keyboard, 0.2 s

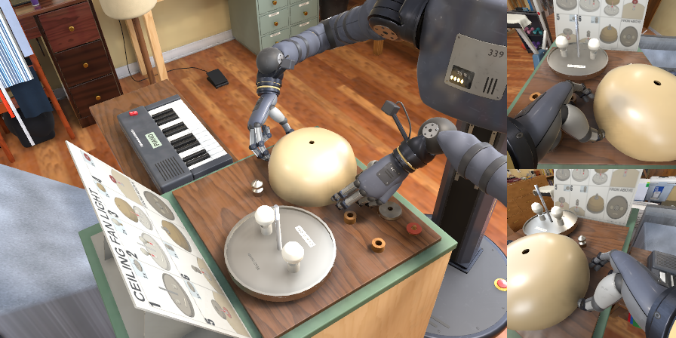R -4 739 881, 42 79 -45, -78 6 -62, 70, tips 15 4 124, 23 89 125, 6 89 125, -10 40 66, -21 39 60. L 146 738 719, -42 79 45, 68 -7 73, 69, tips 15 -5 124, 24 -89 125, 6 -89 125, -10 -40 66, -21 -39 60. Camera 778, -6 67 74, 100 9 0

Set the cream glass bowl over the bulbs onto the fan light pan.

R> d4 f1 s5 L> a4 f1 w5
